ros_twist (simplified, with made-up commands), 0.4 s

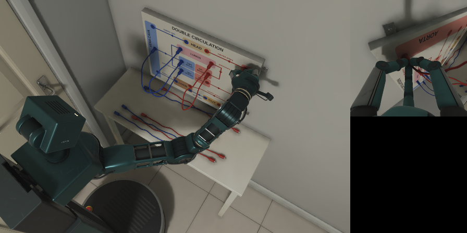R 686 -218 442, 75 46 -48, -66 45 -60, 6, tips 0 -10 151, 10 6 151, -10 6 151. Base. Camera 29 -455 1262, 37 33 -87, 64 -76 -2

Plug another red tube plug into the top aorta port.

twist: {linear: {x: 0.002, y: -0.001, z: 0.000}, angular: {x: 0.00, y: 0.00, z: 0.00}}
gripper: {position: 0.023}
thumb: {thumb_x: 0.000, thumb_y: -0.030, thumb_z: 0.007}
index: {index_x: 0.031, index_y: 0.019, index_z: 0.011}
middle: {middle_x: -0.032, middle_y: 0.018, middle_z: 0.011}
cmd_vel: {linear: {x: -0.001, y: 0.000}, angular: {z: -0.002}}
